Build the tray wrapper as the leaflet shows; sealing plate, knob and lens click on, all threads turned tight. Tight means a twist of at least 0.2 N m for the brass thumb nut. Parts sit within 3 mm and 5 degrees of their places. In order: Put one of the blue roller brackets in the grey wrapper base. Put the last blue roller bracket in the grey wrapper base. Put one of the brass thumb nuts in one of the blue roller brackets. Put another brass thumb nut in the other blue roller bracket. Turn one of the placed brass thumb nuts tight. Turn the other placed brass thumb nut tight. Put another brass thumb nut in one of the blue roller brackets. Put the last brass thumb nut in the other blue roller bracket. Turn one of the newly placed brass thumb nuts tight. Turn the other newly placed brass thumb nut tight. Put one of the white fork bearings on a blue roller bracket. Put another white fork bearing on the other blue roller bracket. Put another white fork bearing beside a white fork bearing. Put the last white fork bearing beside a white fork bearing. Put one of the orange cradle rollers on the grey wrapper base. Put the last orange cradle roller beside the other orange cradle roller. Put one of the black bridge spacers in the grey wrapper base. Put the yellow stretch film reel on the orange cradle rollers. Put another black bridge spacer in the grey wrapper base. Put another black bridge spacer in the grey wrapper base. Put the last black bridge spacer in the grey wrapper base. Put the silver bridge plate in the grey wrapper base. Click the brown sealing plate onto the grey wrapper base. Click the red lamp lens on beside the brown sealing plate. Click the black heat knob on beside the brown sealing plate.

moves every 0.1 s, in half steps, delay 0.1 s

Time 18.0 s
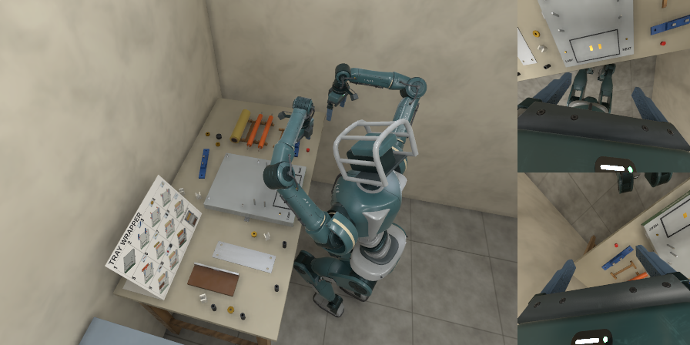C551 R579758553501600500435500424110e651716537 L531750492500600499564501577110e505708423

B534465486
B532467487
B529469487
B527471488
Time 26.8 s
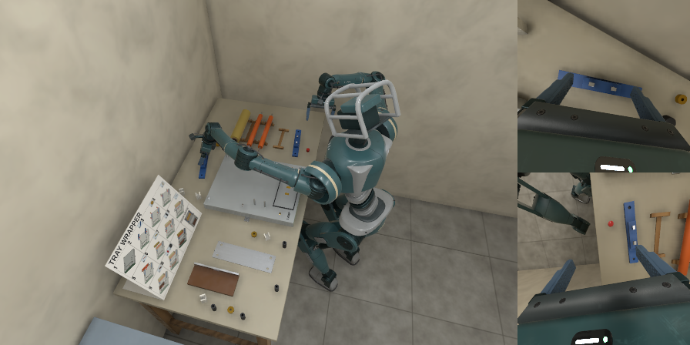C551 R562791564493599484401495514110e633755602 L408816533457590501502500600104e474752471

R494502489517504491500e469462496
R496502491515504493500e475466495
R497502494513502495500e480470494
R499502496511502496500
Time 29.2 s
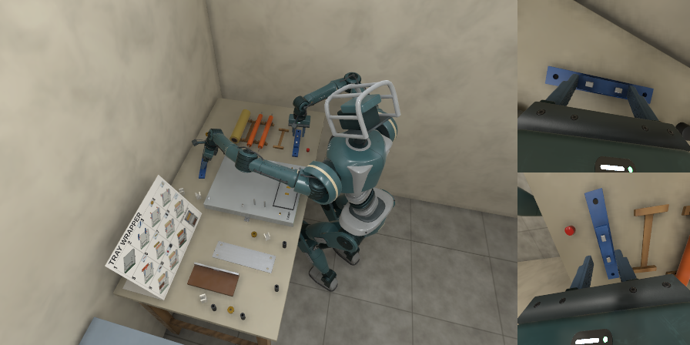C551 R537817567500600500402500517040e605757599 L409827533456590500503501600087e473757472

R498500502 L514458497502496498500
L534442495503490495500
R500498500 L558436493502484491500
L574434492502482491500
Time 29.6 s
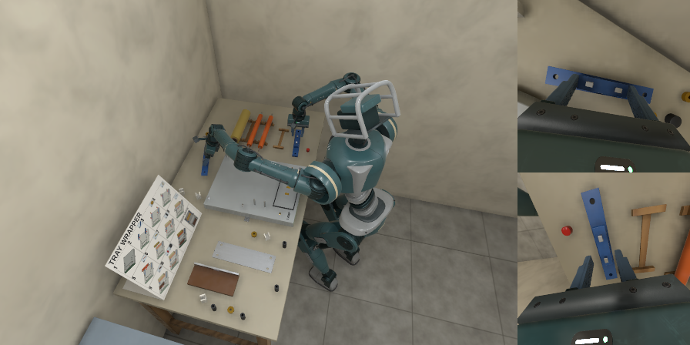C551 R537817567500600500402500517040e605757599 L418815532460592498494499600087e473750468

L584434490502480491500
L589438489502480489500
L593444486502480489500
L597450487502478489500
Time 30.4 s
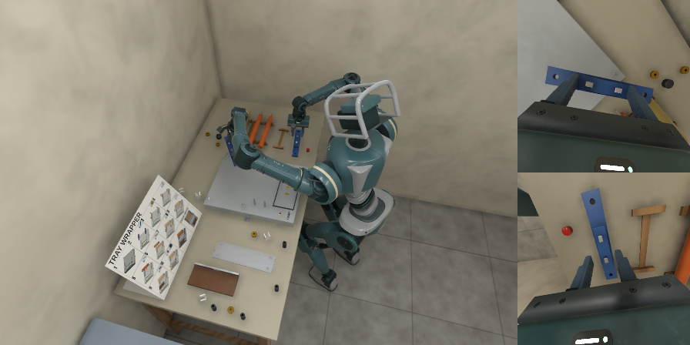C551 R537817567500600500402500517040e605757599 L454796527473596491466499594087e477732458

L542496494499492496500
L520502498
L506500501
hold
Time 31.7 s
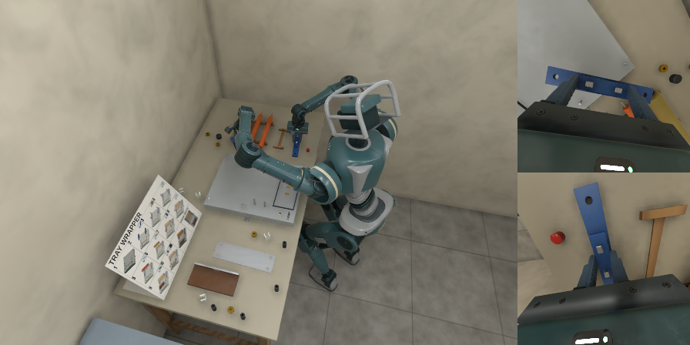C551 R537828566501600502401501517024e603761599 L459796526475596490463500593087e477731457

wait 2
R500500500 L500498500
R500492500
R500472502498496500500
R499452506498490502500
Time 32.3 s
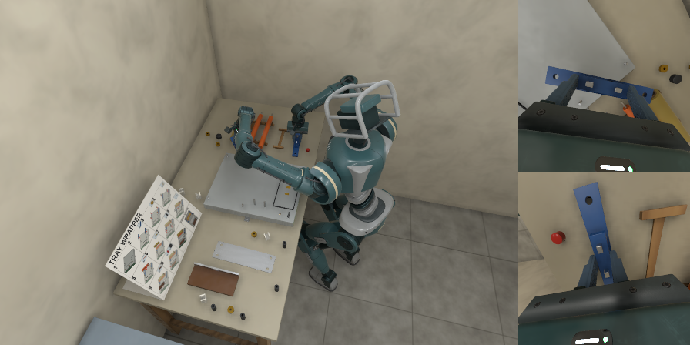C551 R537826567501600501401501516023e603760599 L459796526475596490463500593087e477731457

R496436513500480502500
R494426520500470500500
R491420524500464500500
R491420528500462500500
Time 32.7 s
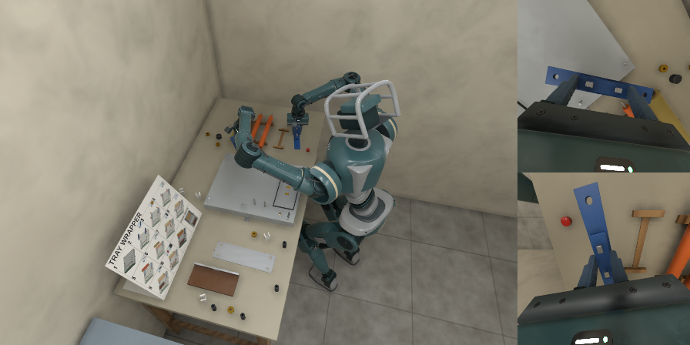C551 R535809571500600501400501493023e605755599 L459796526475596490463500593087e477731457

R492424530500462500500
R492434532500466500500
R491456526500476500500
R494478520502486500500
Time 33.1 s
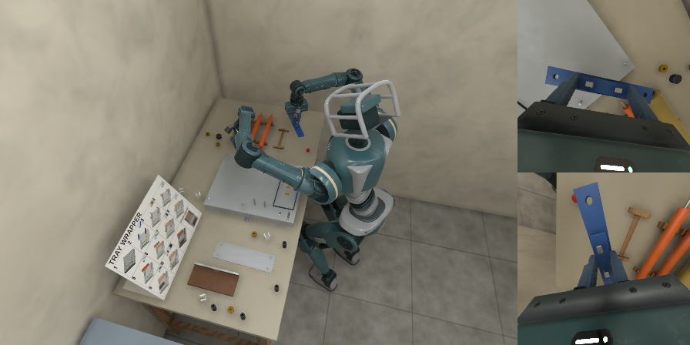C551 R534798577501600500404501472023e605750598 L459796526475596490463500593087e477731457

R496492511
R499496504500498502500
hold
hold
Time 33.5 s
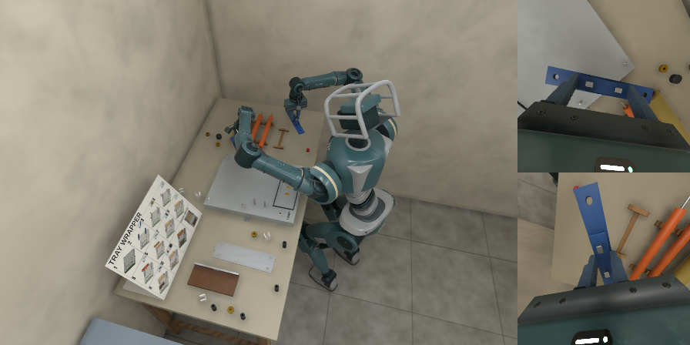C551 R533797578500600500405500470023e605750598 L459796526475596490463500593087e477731457

B500500501
B501502508
B503506521
B504511536
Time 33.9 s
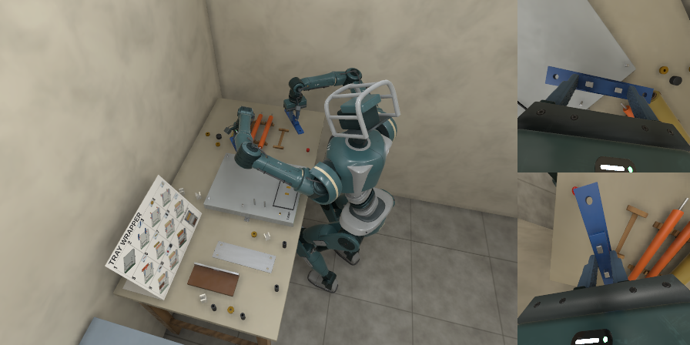C551 R528797575500600500406500466023e601750598 L456796520475596489459500591087e477731454

B506514549
B507517560
B508519568
B508521572
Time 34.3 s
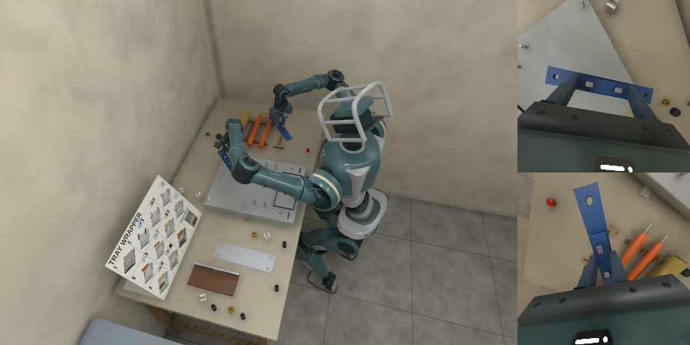C551 R503797558500600500414500449023e573750594 L442796490478596485443500582087e475731431

B509521574
B508521571
B508519566
B506516557
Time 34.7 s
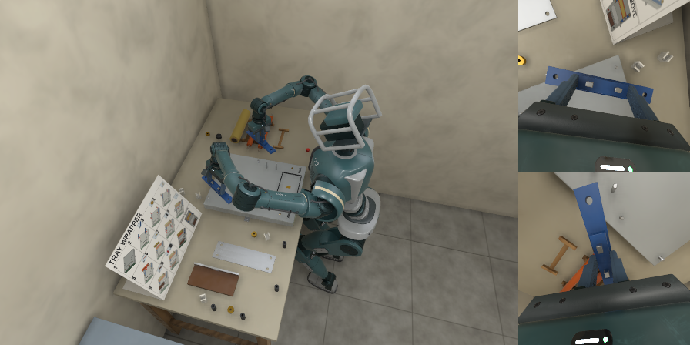C551 R482797536500600501425500434023e540750583 L435796458481596481429500571087e479731403

B505513546
B504509532
B503505517
hold
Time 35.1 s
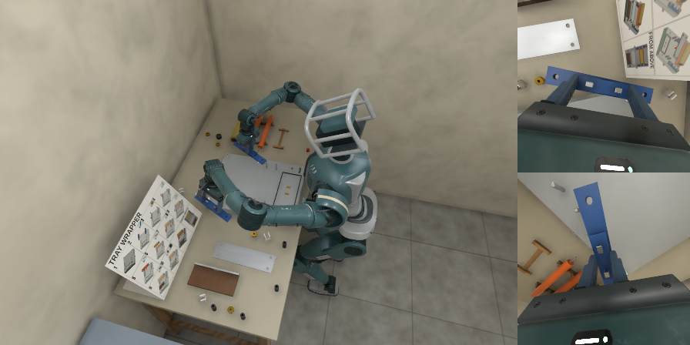C551 R472797522500600501432500427023e525750575 L433796440483596479422500563087e483731389

hold
hold
hold
hold
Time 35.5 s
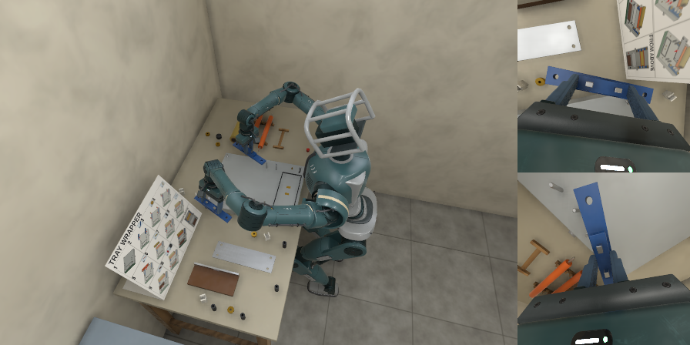C551 R472797522500600500432500427023e525750575 L433796440483596479422500563087e483731390

R498498502500496500500 L503498506498498500500
R493500507500492500500 L509498513498494500500
R488506513500486500500 L515504526496488501500
R485514515500478500500 L519510535494480503500
R481524518500472500500 L525520546491474504500
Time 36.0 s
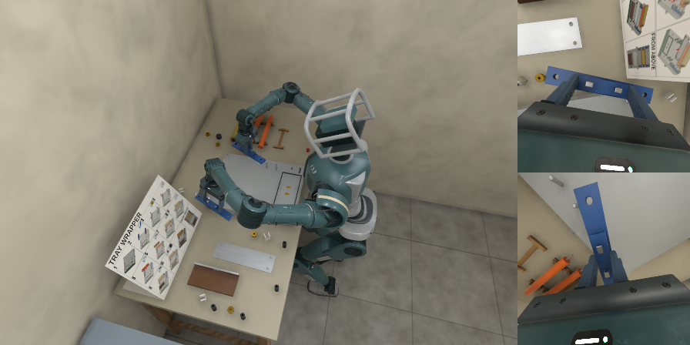C551 R470798524500600500438500422023e525751575 L435797444484596476418501558087e481730395

R479530518500468500500 L528530551489472504500
R479532518500466500500 L529534553487472507500
R479530518500466502500 L528532550489472506500
R483524516500470502500 L525526542491476506500
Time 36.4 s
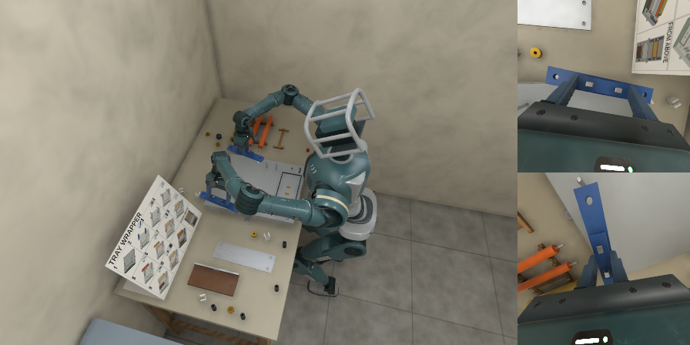C551 R465806529500600500461500408023e524755575 L442804456487592463407502537087e479732411

R485516515500478500500 L521518533493482505500
R490508510500486500500 L514510522494488503500
R493502505500492500500 L507502513498492502500
L503500506
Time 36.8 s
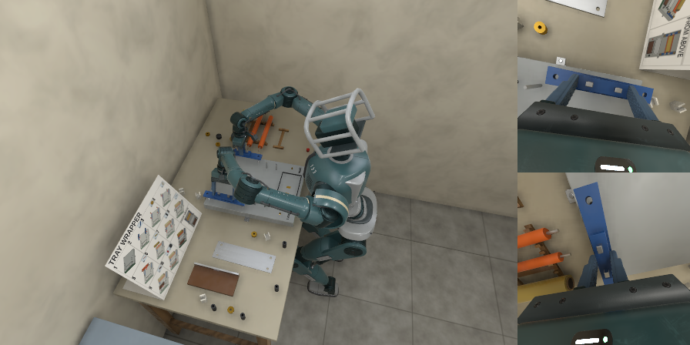C551 R463808531500600500473500404023e523757575 L445807461489590458404500527087e478733418

L502498502500500500500
hold
L500498500
hold
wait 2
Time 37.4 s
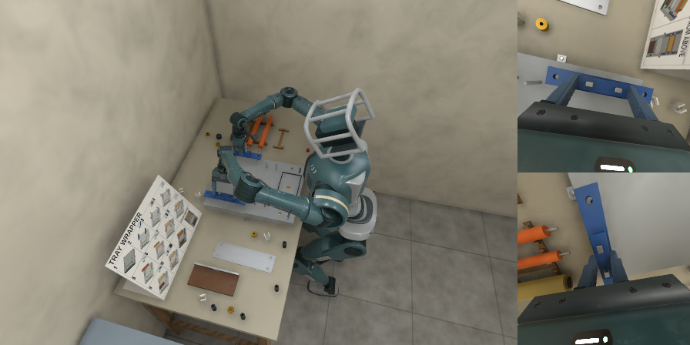C551 R463808531500600500473500404023e523757575 L445807461489590458404500527087e478733418

R500506498500498502500 L500506498498500500500
R499514496502498502500 L497514496496498501500
R500518498 L498516498496498501500
R500514498 L500512498
R502514500 L500512500498500500500e502500508
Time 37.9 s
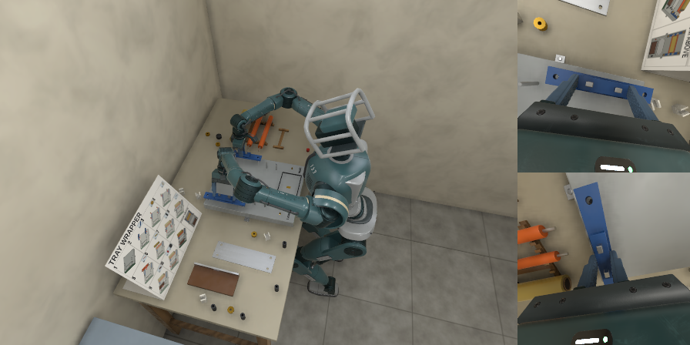C551 R462811530500600501474501403023e523759575 L444810461489589456403500526087e478735420

R502514500500500502500 L500514500
R500522500 L500520502
R500526500 L500526500
R500522500 L500522500
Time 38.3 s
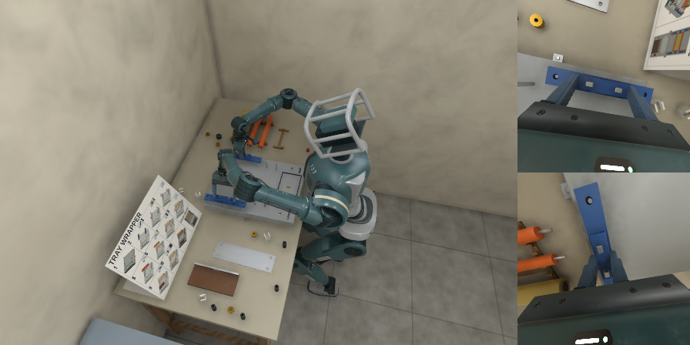C551 R463816530499600501474501403023e523761575 L445814461489589456403501526087e477737421

R500512500 L500512500
L502504500
hold
hold
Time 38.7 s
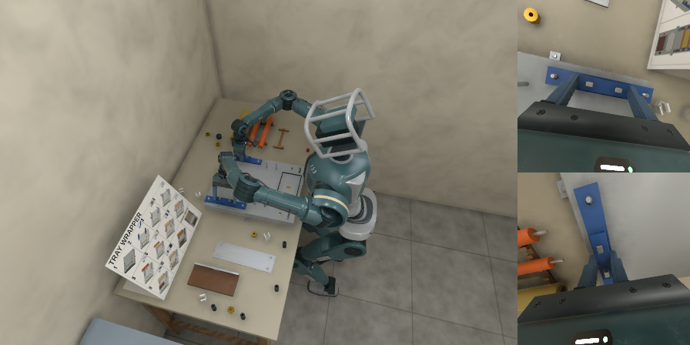C551 R463818530500600501474501403023e523762575 L445817461489589456403501526087e477738421

L500502500
R500502500500500500510 L500502500500500500510
R500500500500500500509 L500502500500500500509
L500500500
hold
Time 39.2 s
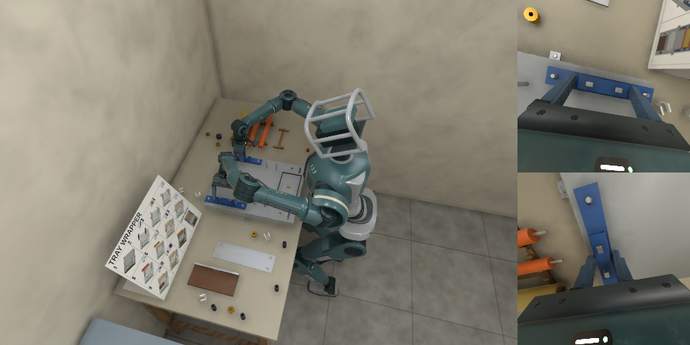C551 R463818530500600501474501403032e523762575 L445817461489589456403501526096e477738421

R500498500 L500496500
R500494500 L500494500
R500488500500498500510 L500488500
R500472502500500502500 L500470500
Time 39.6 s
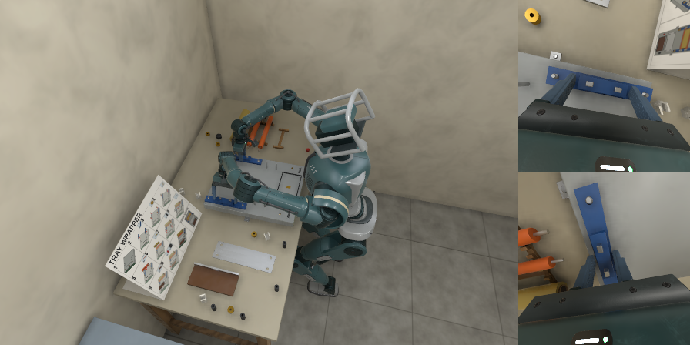C551 R463817530500600501475501403036e523761575 L445815461489589456403501526096e477737421

R497458505503504504500 L500452500500498502460
R483456518505508507500 L505448495505494503460
R466468533506512511500 L514458487509488502460
R443488554509516517500 L527476470515480505460
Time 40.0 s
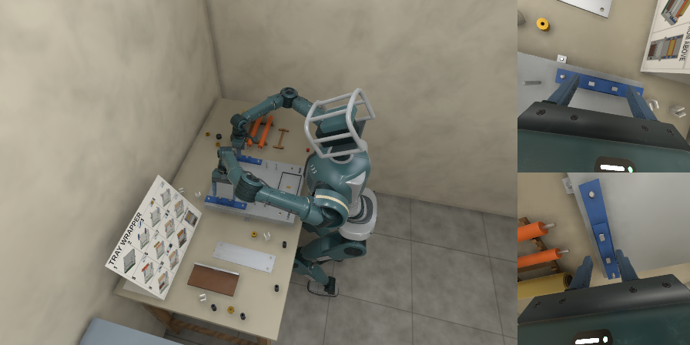C551 R459809534494600505470503405042e523757575 L446806460489590458402498521076e479732417

R426506572512520520500e495492493 L540492453520474506467
R420520579512524522500e492502491 L550510441522470506500e516478407
R418526581513524524500 L551520439522468506500
R418534581511524524500 L554526441521468504500
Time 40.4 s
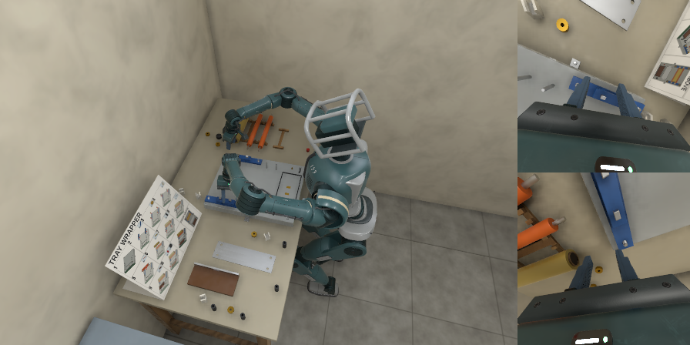C551 R441813552479596517452505412042e522758573 L457807447492596472400491496043e482727398

R420534579509522527500 L552530441521468502500e514530395
R428530571509520525500 L550532443520468500500e516546393
R442524556508516519500 L552532443520466500500e524556391
R461514538505510513500 L552530441520466500500
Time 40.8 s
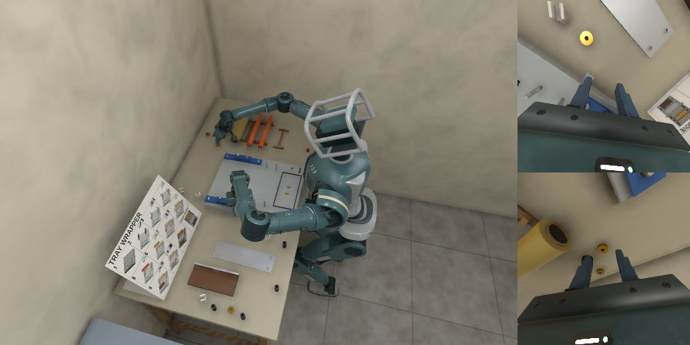C551 R427818566468591525440501420042e518762570 L469814435496599486405492471043e487736375

R478508523504506509500 L550530441520468498500e547556397
R490504510 L543524449518472497500e548558413
L537520458514476497500e546550432
R500500500 L525512473508484498500
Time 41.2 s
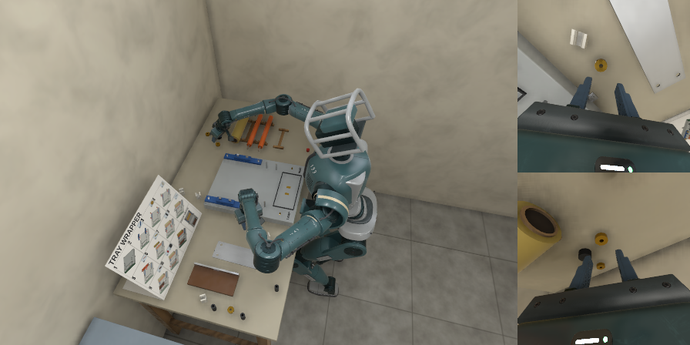C551 R425819568465590527439500421042e517764569 L477819425499600498412499452043e497747356

L515506485504492497500
L505502493502496498500
hold
hold
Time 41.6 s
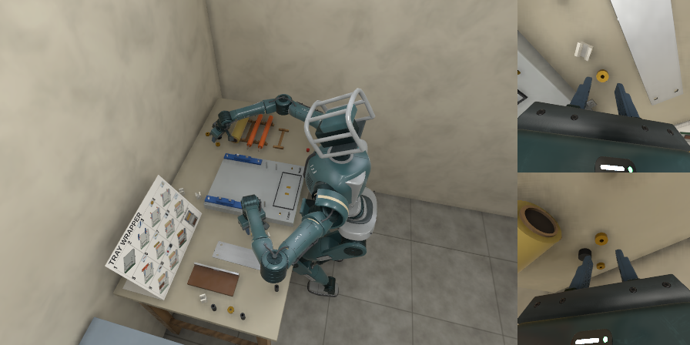C551 R425819568465590527439500421042e517764569 L479819423500600500413500450043e500749353

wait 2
R500522500 L502522502e494514501
R500542500502500498500 L502542502e491528498
R498552500 L502550502
R498544498500500500474 L502544502502502500474
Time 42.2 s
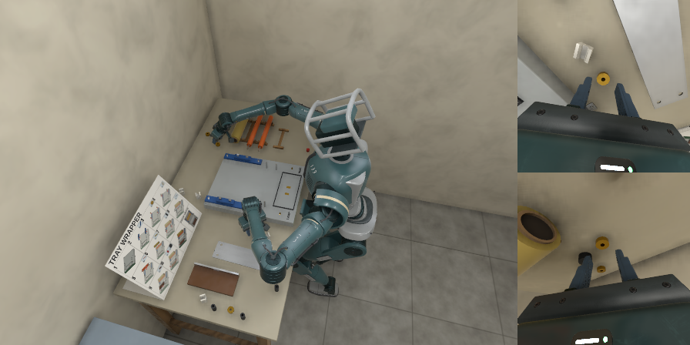C551 R425824568466590528439502421042e516767568 L479825424500600500413500450043e498753353

R500532500 L502530502
R500516502 L500516500500500500500
R500506500
L500504500
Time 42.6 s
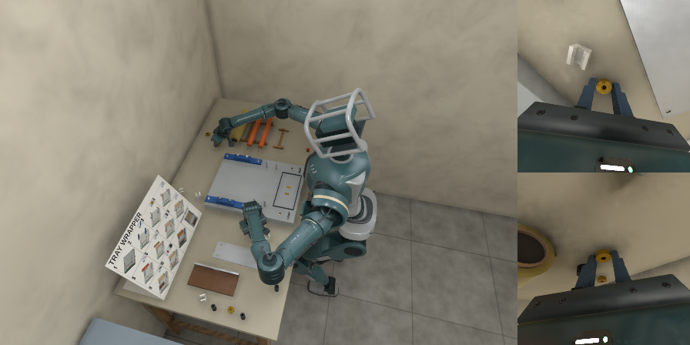C551 R425830568466590527439501421024e516769567 L479831424501600500413501451025e497755354

hold
L500502500
R500498500500500498492 L500496500
R502492500 L500490500
R505476493500498500500 L496478503500494500500
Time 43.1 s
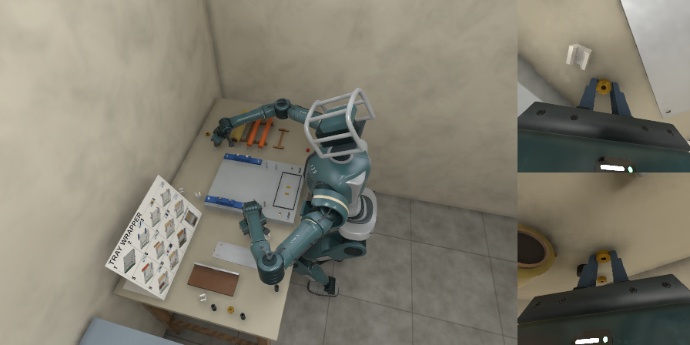C551 R425829568467590527439502421024e516768567 L479830424501600500413501451025e497755354

R507462484500492500500 L491470506500486500500
R516450466500484500500 L481468516500478500500
R527446450498480500500 L472468524500470500500
R534442436498476500500 L463466532500466500500
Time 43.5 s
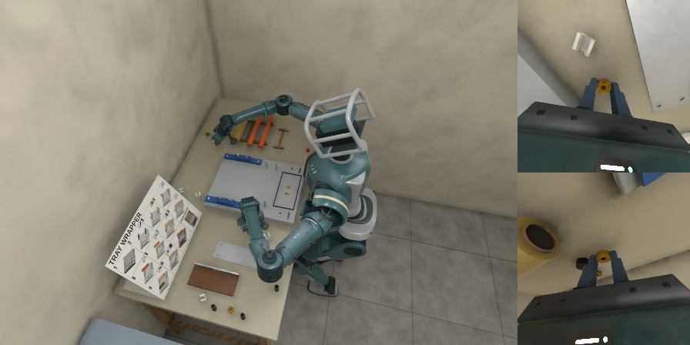C551 R429818560463590523449501414024e519763571 L474822428501600500424501435025e495752356

R539444427498474498500 L458468533500464500500e473472538
R539450421498474500500 L456472535500462500500
R539458421500474500500 L456476537500462500500
R537470430500478500500 L454478537500462502500
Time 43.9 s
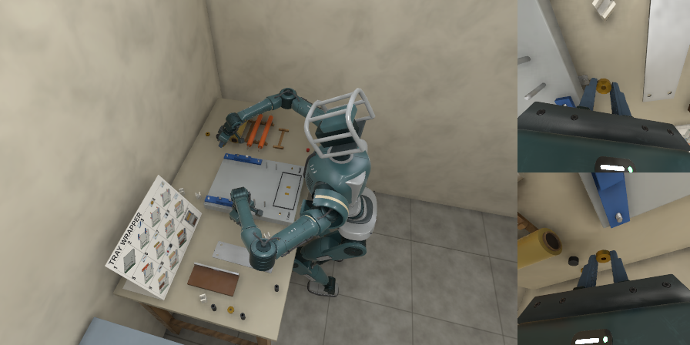C551 R437809545460590516465500407024e523758575 L466817434501600500442500419025e489747365

R530484445498482500500 L452478538500462502500
R519494464498488500500 L454480537500462500500
R510500480500494500500 L454482537500464500500
R504500489 L452482538500464502500
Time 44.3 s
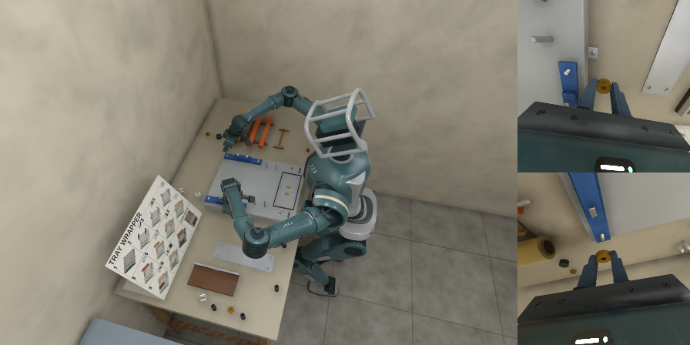C551 R441807536458590511473500404024e524757576 L455812443501600500470500405025e484744374

L452482538500462502500e481484549
R500500500 L452484538500462500500e481486551
L451486540502462500500e482490552
L451490540502462500500
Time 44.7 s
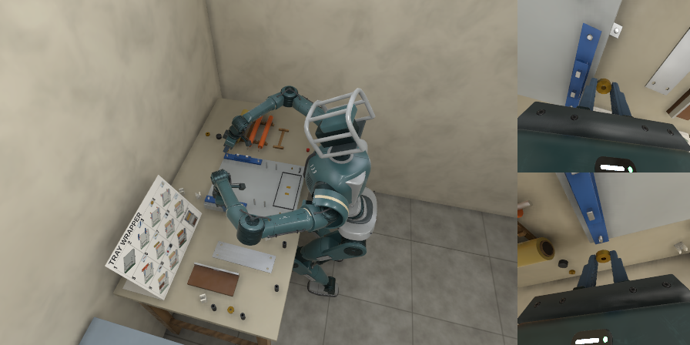C551 R441807536458590511473500404024e524756576 L446809451501600500495500400025e479741385

L452490538500462502500
L452490538500464502500
L452492538500464500500
L451496540500462500500
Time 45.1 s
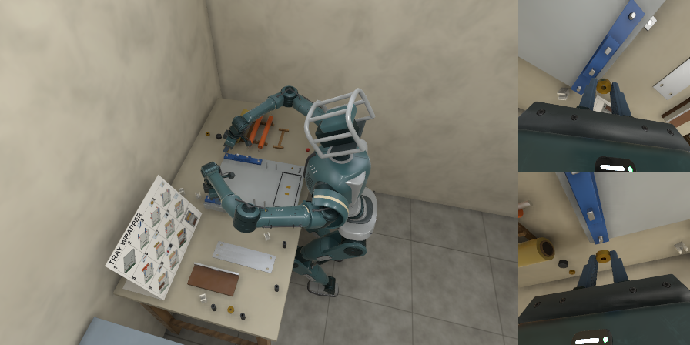C551 R441807536458590512473500404024e524757576 L435808459501600500523500403025e476741397

L452500538500462502500
L459502532500468502500
L467504527500474500500
L477504519500484500500
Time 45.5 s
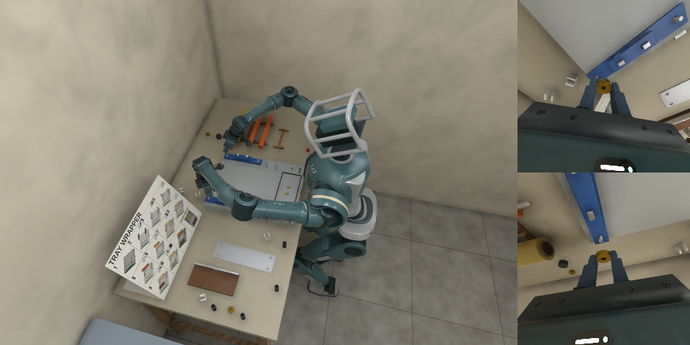C551 R441807536458590512473500404024e524757576 L425808467500600500547500412025e474744409

L486502511500490500500
hold
hold
hold
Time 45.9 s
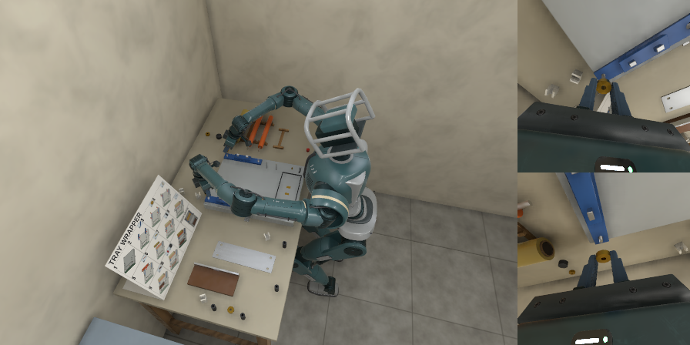C551 R441807536458590511473500404024e524757576 L424808468500600500549500413025e474745411

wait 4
R500516500 L500514500
R500530500502500500500 L500528500498500502500
R500534500 L498534500
R500526500 L498526500
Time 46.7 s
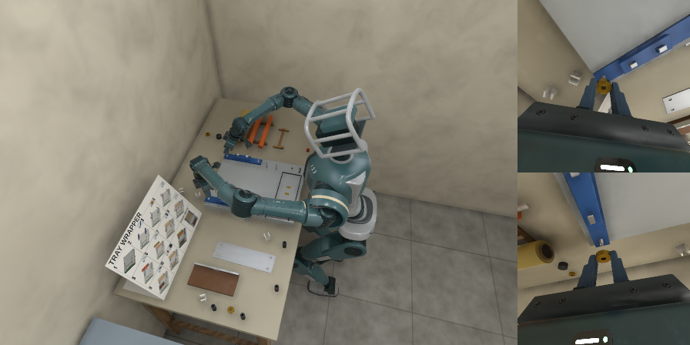C551 R441812536459590512473501404024e524759575 L424813468499600499549500413025e473747411

R502520500 L500520500
R500516500 L500516500
R500514500 L500514500
R500514500 L500512500
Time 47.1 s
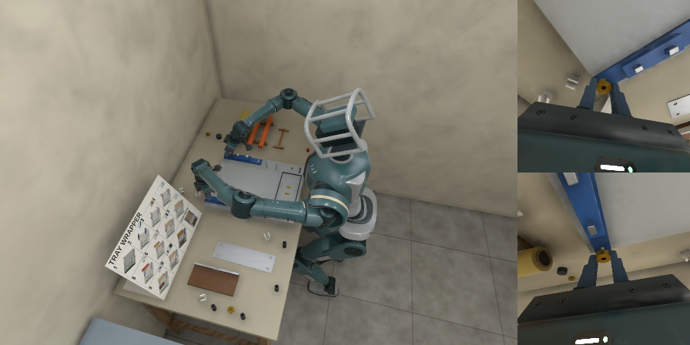C551 R442815536458590512473501404024e523760576 L424816468499600499549500413025e473749412

hold
hold
R500508500500500498500 L500504500500500498490
R500500500500500500500
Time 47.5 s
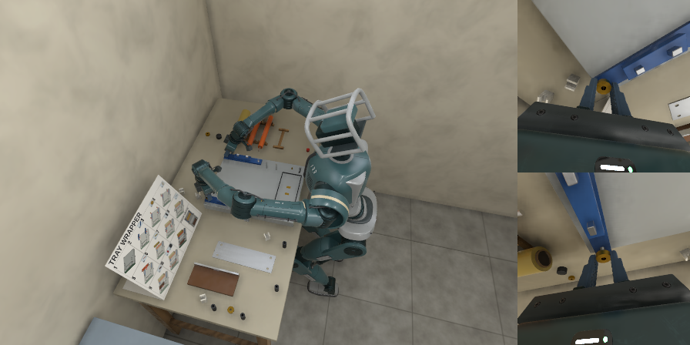C551 R442815536457590512473501404024e524760576 L424817468499600499549500413025e473749412

R500492500
R500484500
R500478500
R498478500
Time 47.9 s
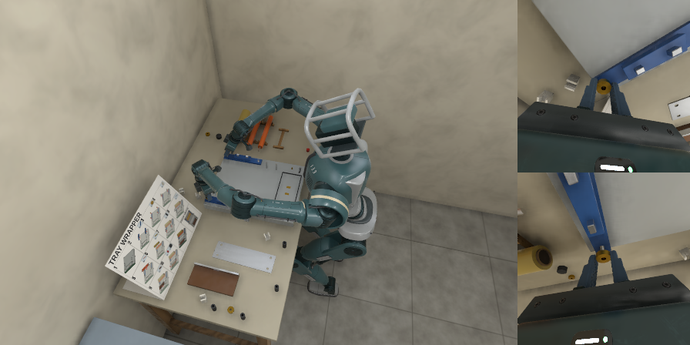C551 R442812536457590512473501404024e524759576 L424817468500600499549500413025e473749412

R498482500
R500488500
R500494500
hold
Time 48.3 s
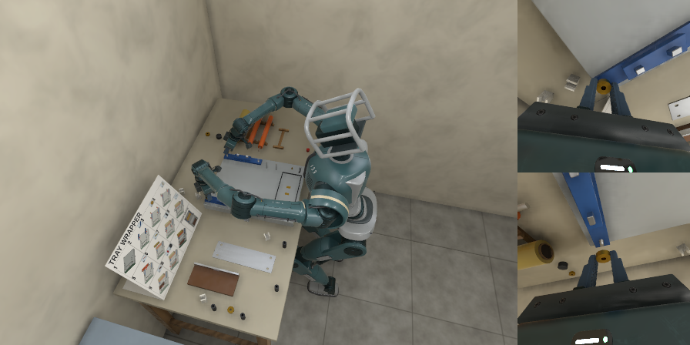C551 R442809536457590512473501404024e524758576 L424817468500600499549500413025e473749412

hold
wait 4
R500510498500500498500
R500520498499500496500
R500524500
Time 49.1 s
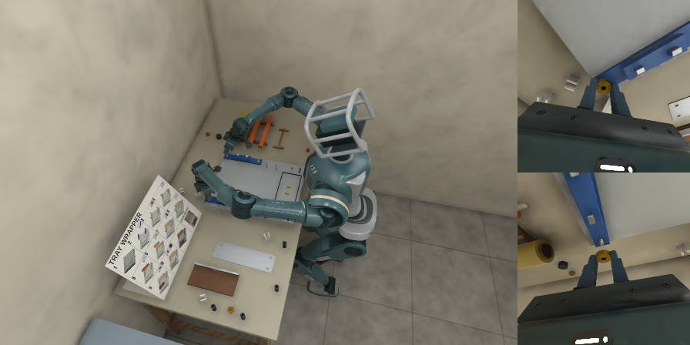C551 R441811536459590512473501404024e523758575 L424817468500600499549500413025e473749412

R500518500502500498500
R500510500
R500506500
hold
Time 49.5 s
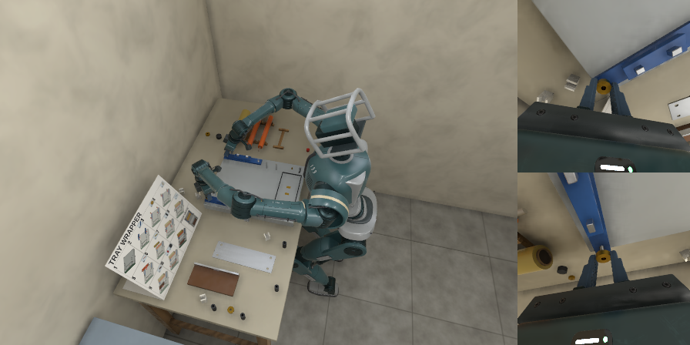C551 R442814536460591513473502404024e523760575 L424817468500600499549500413025e473749412

hold
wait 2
R498504500
R498506500
R500506500
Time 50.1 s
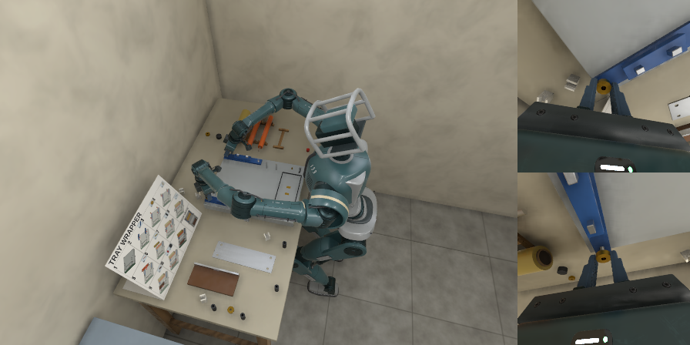C551 R441815536460591513473502404024e523760575 L424817468500600499549500413025e473749412

R500506500
R500508500
R500510500
R500500500500500500500 L500500500
hold
